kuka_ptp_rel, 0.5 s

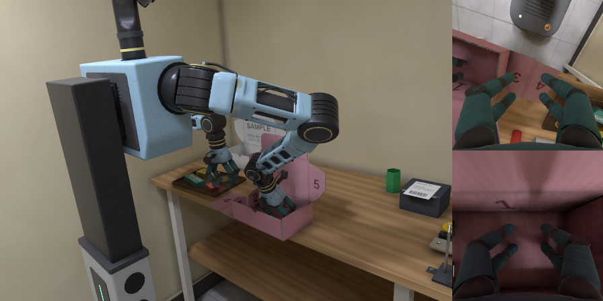R joints 70 40 -123 110 -157 59 13, 407 -152 825, 43 0 -90, 0 -100 0, 40, tips 19 -28 131, 19 28 131, -19 30 130, -19 -25 130. L joints 51 33 -84 115 53 -86 9, 345 57 912, 4 -5 -100, -32 95 -6, 40, tips 18 28 131, 19 -28 131, -19 -28 131, -19 28 131. Torso joints 813. Base. Camera -396 -862 1410, 61 73 -31, 74 -66 -10

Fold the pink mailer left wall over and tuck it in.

R: PTP_REL {A1 0.13, A2 -0.01, A3 0.03, A4 0.00, A5 0.22, A6 -0.01, A7 -0.13}
R: GRIP(40.1)
R: SET_middle({middle_x 0.0, middle_y -3.1, middle_z 0.6})
R: SET_ring({ring_x 0.0, ring_y -1.8, ring_z 0.2})
L: PTP_REL {A1 -9.31, A2 10.76, A3 -1.65, A4 13.05, A5 -12.11, A6 2.69, A7 22.45}
L: GRIP(40.5)
SET_torso({t1 -0.8})
